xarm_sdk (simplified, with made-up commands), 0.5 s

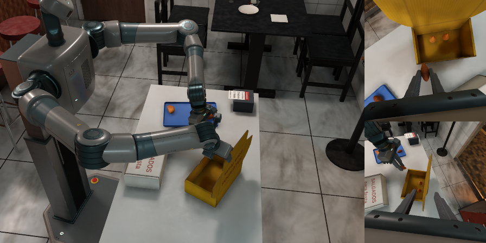R 769 -132 342, 14 51 -85, 96 -27 0, 60. L 646 124 142, 19 -5 -98, -27 -96 0, 27. Base. Camera 910 -1072 1371, -22 70 -67, 95 30 0
right.set_servo_cartesian([769.4, -131.9, 342.0, -179.8, -32.1, 74.0])
right.set_gripper_position(401)
left.set_servo_cartesian([646.2, 124.2, 142.3, -179.7, -11.4, -15.7])
left.set_gripper_position(180)
base.move(0.0, 0.0, 0.0)

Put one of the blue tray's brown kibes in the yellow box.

right.set_servo_cartesian([769.4, -132.8, 341.9, -179.8, -32.1, 74.0])
left.set_servo_cartesian([679.8, -30.3, 120.8, -179.9, -11.8, -15.7])
left.set_gripper_position(167)
base.move(-0.1, -0.2, 0.0)
